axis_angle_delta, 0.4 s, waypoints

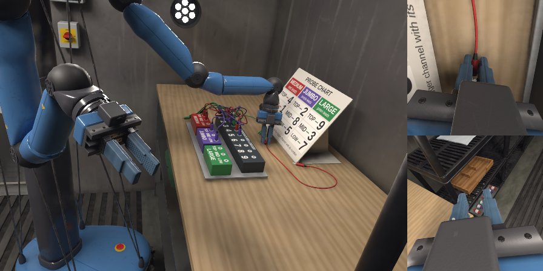R 524 -353 308, 89 -28 -37, -30 -95 0, 27. L 587 469 15, 9 -24 -97, -93 -36 0, 14. Base. Camera 752 -704 581, -32 84 -44, 91 40 10

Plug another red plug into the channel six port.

right position: 0.0 0.0 0.0
left position: 0.0 -0.2 -0.2; rotation: 0.93 0.36 0.00 26.1; gripper: 1.4
base: 0.0 0.0 0.0
